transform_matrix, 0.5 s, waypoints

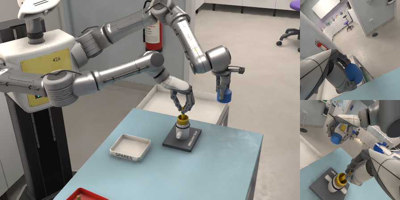R 611 317 154, 8 6 -99, 79 61 10, 3, tips 17 41 134, 24 58 135, 7 61 135, -11 55 131. L 647 514 157, 0 0 -100, 54 -84 0, 50, tips 13 -18 134, 25 -85 135, 7 -83 135, -11 -77 131. Base. Camera 1501 -565 911, -67 54 -50, 64 77 -2
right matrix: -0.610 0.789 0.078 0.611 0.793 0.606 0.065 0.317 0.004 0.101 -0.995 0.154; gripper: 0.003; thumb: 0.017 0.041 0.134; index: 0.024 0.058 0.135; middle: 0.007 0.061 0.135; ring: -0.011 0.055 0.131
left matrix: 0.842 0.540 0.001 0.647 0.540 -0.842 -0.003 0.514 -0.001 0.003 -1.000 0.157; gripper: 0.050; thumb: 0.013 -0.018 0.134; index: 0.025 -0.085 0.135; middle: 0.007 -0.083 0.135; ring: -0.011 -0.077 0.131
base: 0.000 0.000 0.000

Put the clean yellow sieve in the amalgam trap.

right matrix: -0.610 0.789 0.079 0.610 0.793 0.606 0.065 0.318 0.003 0.102 -0.995 0.111; gripper: 0.000; thumb: 0.016 0.050 0.131; index: 0.024 0.054 0.134; middle: 0.006 0.056 0.133
left matrix: 0.841 0.540 0.001 0.647 0.540 -0.841 -0.003 0.514 -0.001 0.003 -1.000 0.157; gripper: 0.034; thumb: 0.015 -0.065 0.117; index: 0.022 -0.054 0.127; middle: 0.007 -0.069 0.132
